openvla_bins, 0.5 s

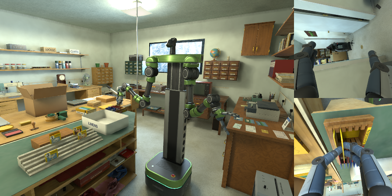R -359 64 1944, -14 98 -13, 84 5 -54, 0, tips 0 -8 145, 12 7 146, -12 7 146. L 568 178 1027, 30 50 -81, -11 86 49, 126, tips 0 75 145, 12 -74 147, -12 -74 147. Base. Camera 587, 1 -98 -22

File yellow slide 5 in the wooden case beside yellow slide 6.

126 137 125 143 130 121 0 128 128 128 128 128 128 128 128 128 128 128 128 128 128 128 255 128 128 128 128 128 128 128 128 128 128 128 128
